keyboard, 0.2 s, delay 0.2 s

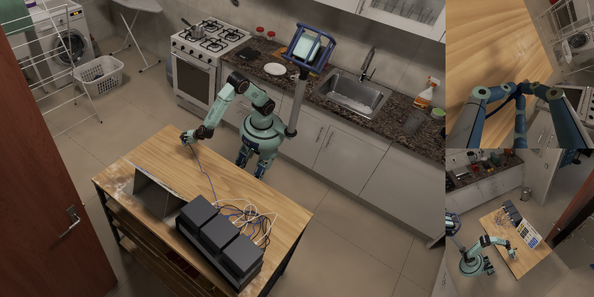R -164 1479 1479, -57 71 41, 24 -34 91, 12, tips 0 -15 146, 10 6 144, -13 10 146. Base. Camera 1574, 4 72 69, 100 -6 0

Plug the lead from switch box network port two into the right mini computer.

> d1 r12 s1 k1 j1 x12 thumb 0 3 -2 index -4 -3 -3 middle 5 -3 -2
